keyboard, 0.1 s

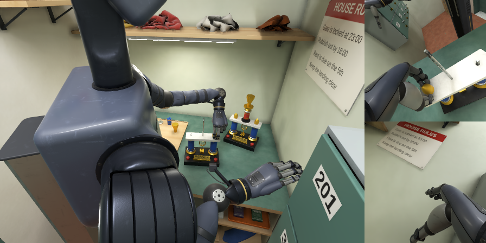R 295 465 379, 81 54 22, 52 -84 14, 96, tips 15 -12 123, 21 106 124, 4 106 125, -13 107 122, -28 104 102. L 175 634 823, 0 100 0, 4 0 100, 23, tips 16 -27 124, 23 -65 125, 6 -65 124, -10 -42 56, -22 -41 51. Base. Camera 1602, -1 55 83, 100 1 0

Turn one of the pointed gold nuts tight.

L> q11
